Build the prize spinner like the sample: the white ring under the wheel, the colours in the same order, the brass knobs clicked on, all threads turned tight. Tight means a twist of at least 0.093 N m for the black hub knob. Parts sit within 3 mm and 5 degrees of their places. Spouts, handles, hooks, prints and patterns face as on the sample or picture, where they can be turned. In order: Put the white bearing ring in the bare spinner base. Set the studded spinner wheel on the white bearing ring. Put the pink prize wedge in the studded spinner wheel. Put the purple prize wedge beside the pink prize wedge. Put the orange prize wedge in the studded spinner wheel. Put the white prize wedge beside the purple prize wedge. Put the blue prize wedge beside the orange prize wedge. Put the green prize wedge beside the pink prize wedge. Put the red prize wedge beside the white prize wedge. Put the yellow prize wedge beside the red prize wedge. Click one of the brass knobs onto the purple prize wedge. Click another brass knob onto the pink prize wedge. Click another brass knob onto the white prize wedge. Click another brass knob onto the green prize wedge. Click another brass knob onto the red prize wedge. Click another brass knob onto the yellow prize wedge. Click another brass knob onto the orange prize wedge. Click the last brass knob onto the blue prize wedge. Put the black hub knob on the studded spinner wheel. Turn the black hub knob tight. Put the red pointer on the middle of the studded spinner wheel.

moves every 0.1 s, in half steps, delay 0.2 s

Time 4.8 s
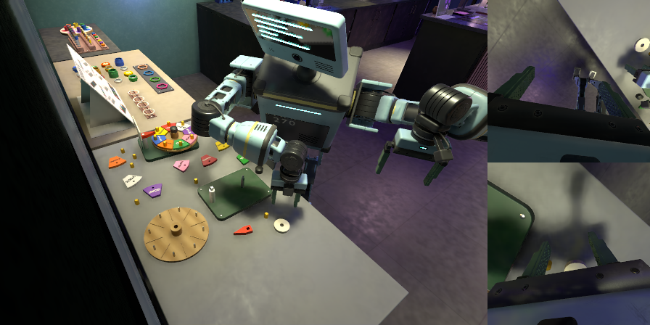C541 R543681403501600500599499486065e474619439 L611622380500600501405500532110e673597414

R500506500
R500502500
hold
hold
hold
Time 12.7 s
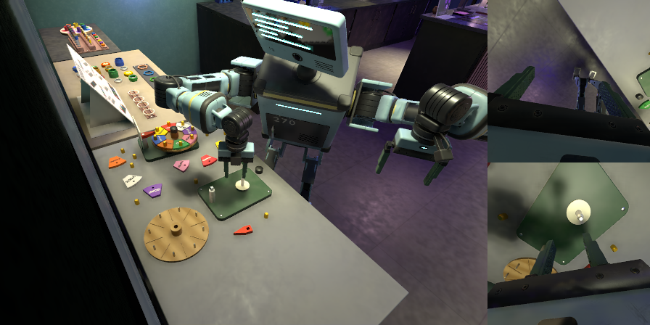C541 R495659413500600500600500497048e439608466 L611622380500600501405500532110e673597414

R419512420500516500500
R419522420499516502500
R421532421497516501500
R422538422497514501500
R427542428499514502500
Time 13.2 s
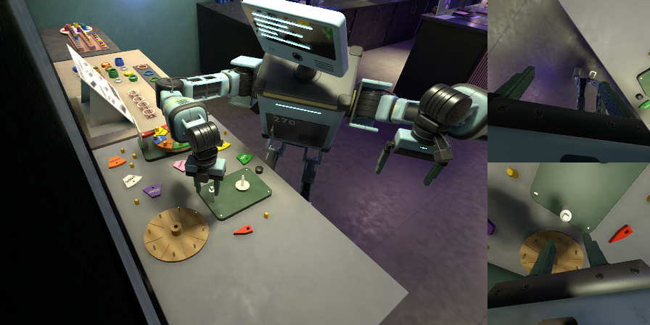C541 R473661392500600501598500482048e442612461 L611622380500600501405500532110e673597414

R433544432499514502500
R449540449497510501500
R468532467497506501500
R483522483
hold
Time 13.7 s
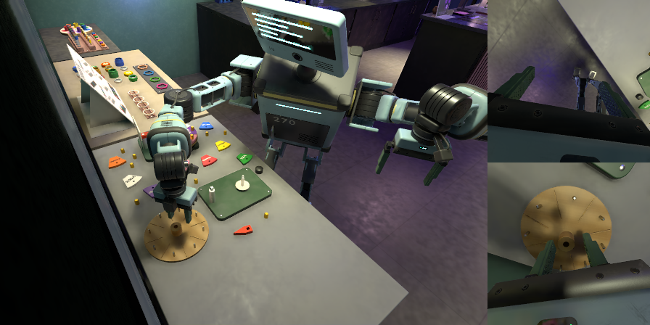C541 R456672376501600501596499471048e451618452 L611622380501600501405500532110e673597414

R501502498
hold
hold
R500508500
R500516500
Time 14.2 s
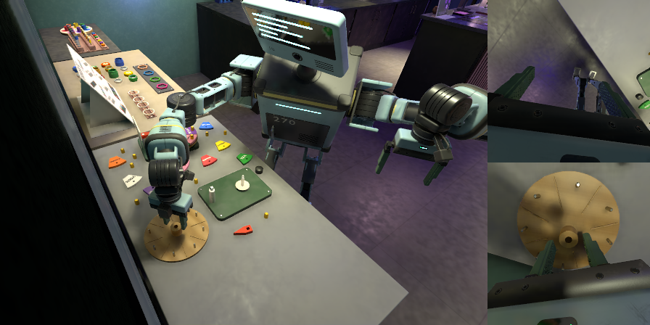C541 R455674374500600500596500471048e452618452 L611622380500600501405500532110e673597414

R500524500
R500530500
R500528500
R500520500500500500474
R501510498
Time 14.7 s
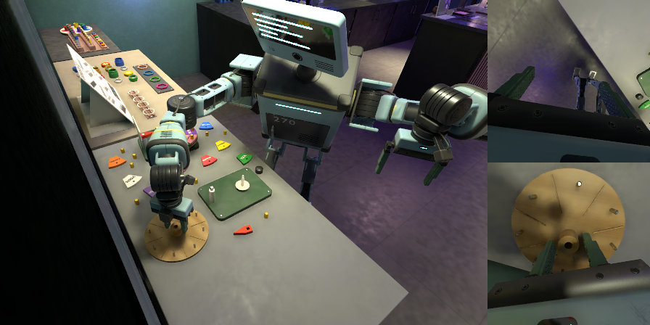C541 R455680375500600500596500471048e452621452 L611622380500600501405500532110e673597414

hold
R500502500
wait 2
R500490500
R502476501
R506450507500498500500e493464508
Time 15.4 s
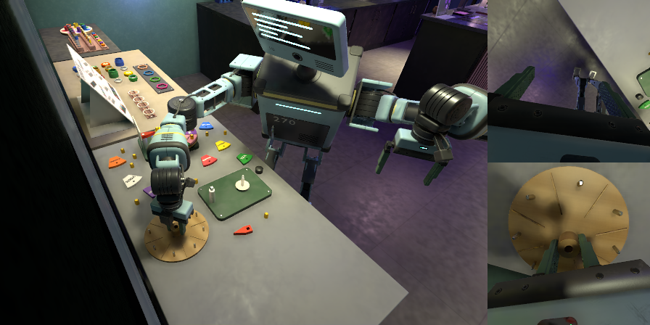C541 R455681374500600500596500471033e452622452 L611622380500600501405500532110e673597414

R515430516500494500500e485460511
R525414524500492500500e480458518
R534414534500490500500e476458523
R545420545500486500500e476458530 Le501494503
R556438555502484501500e476468530
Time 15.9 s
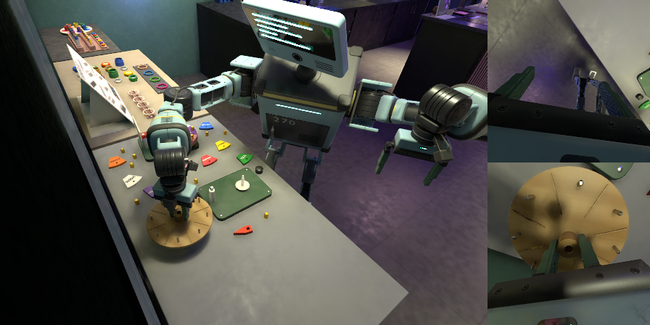C541 R460662379500600499597500476033e448612456 L611622380500600501405500532110e673598414

R564462562500482500500e473478533
R571490572503480499500
R573496572501478498500
R575500575501478498500
R575500573501478498500
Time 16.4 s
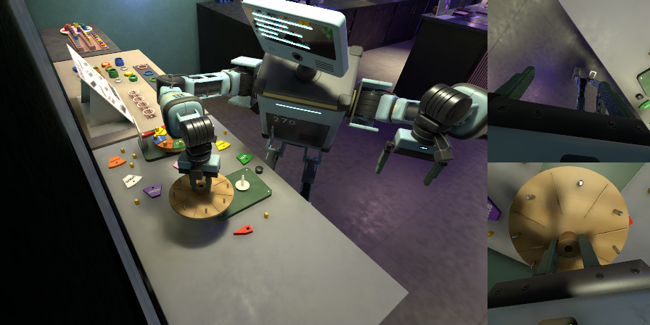C541 R478654396499600499600500494033e441607464 L611622380500600501405500532110e673596414

R577500574503478499500
R577502574503478499500e499492504
R573504572501478498500e502490501
R564516562501480498500
R553530552500484500500
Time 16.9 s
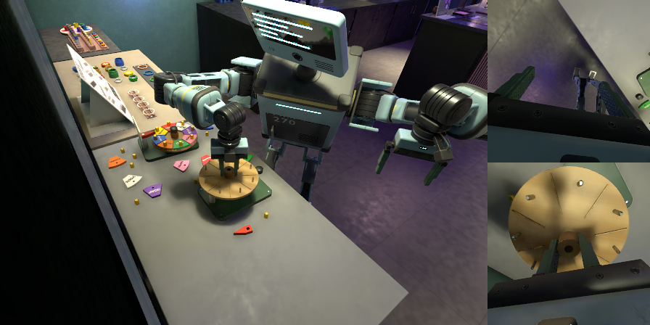C541 R498654416500600499599500514033e439606466 L611622380500600501405500532110e673596414

R537532533500490500500
R519524518
R508512507503498499500
hold
hold
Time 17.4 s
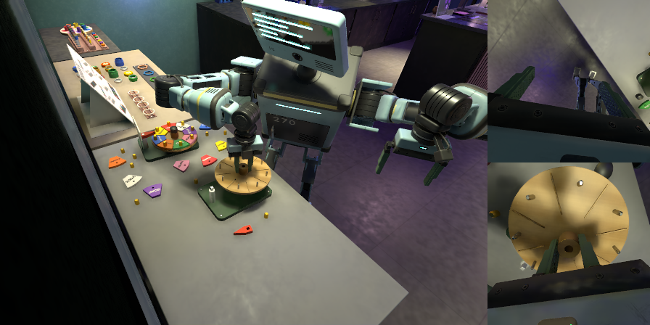C541 R506660424500600500598500522033e440608465 L611622380500600501405500532110e673596414

hold
R500506500
R500512500497500501500
R500514500
R500514500
R500518500
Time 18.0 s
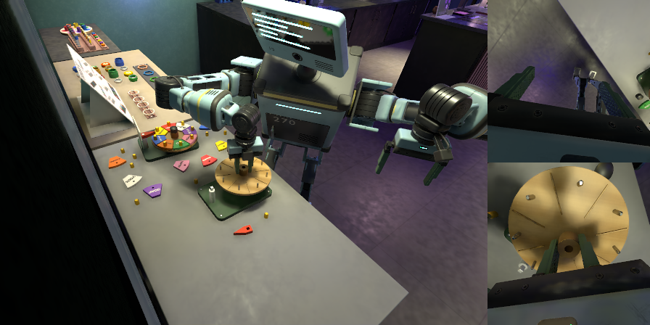C541 R506662424500600499597500522033e440609464 L611622380500600501405500532110e673596414

R500520500
R500526500
R500532500
R500534500e501512498
R500528500e497508501
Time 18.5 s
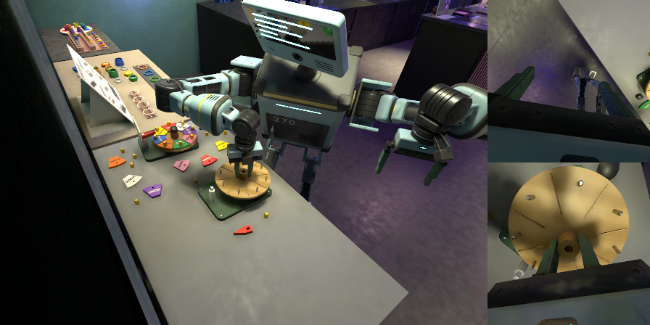C541 R506668424500600499598500522033e440613464 L611622380500600501405500532110e673596414

R500520500
R499514502
R500506500
hold
hold
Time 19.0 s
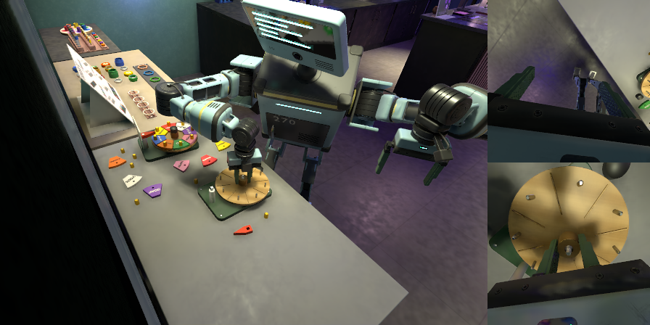C541 R506674424500600499597500522033e440615464 L611622380501600501405500532110e673596414

R500502500500500500510
R500502500500500500509
hold
hold
R500492500
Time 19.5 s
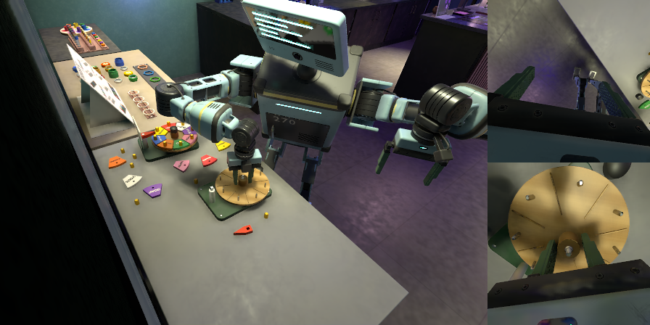C541 R506675424500600499598500522042e440615464 L611622380500600501405500532110e673596414

R500480500
R500460500
R498436499
R481426487500502500524
R454434468500506500500
R429454454500508500500e484478526
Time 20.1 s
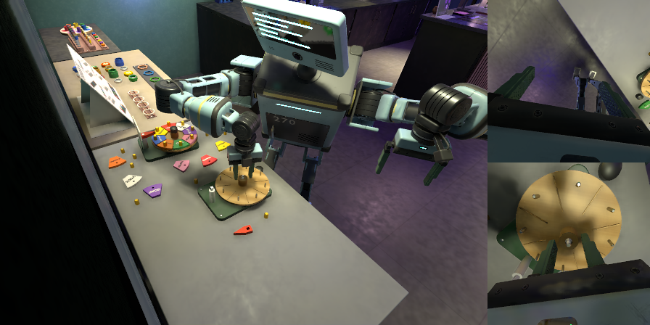C541 R506664423500600499597500522042e439610465 L611622380500600501405500532110e673596414

R416472450501508498500
R407484452500510500500
R401496461500512500500
R398500470500514500500
R396502482499516502500
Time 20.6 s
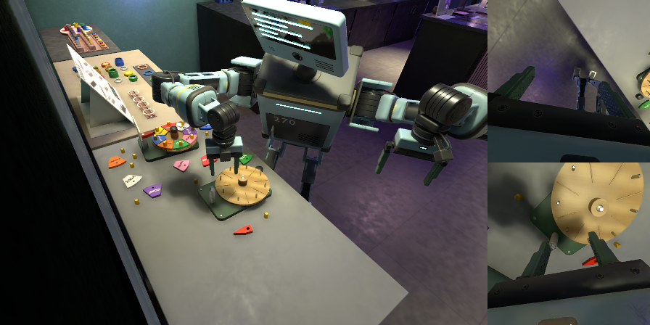C541 R484654412500600499599500514066e434608472 L611622380500600501405500532110e673596414

R401510503499518502500e475504544
R410524530499516502500
R423534557500516500500
R436538574500516500500
R449536585500514500500
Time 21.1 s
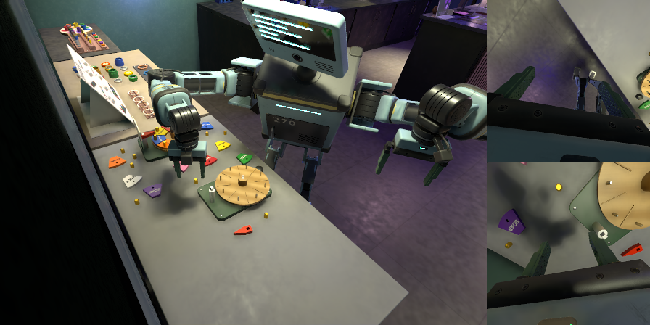C541 R458658413500600499600500499066e427612487 L611622380500600501405500532110e673597414

R462532590500512500500
R472530598502512501500
R479528601502512501500
R484528594500510500500
R486532582500508500500
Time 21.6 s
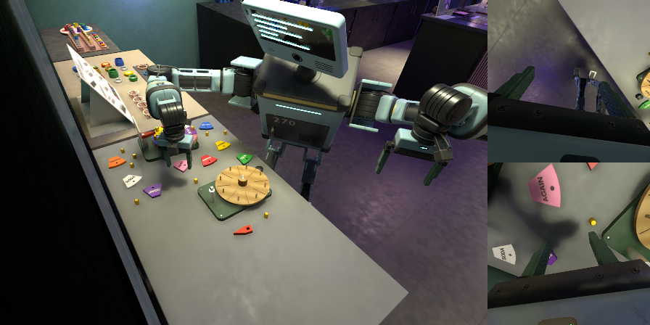C541 R447667438500600499599500487066e420618514 L611622380500600501405500532110e673597414

R491534559502506501500
R495532530
R498524510
hold
hold
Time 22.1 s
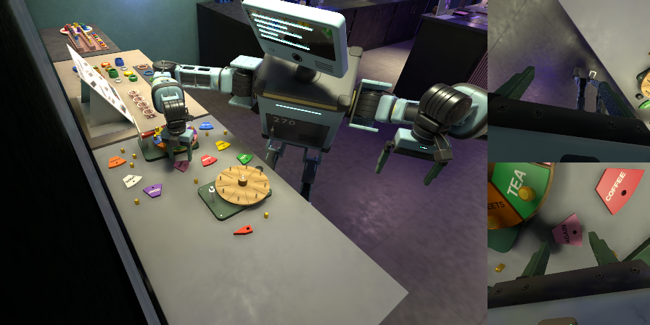C541 R444675454499600500598501481066e421621528 L611622380500600501405500532110e673597414

hold
R500506500
R498514499
R498524499
R498532499
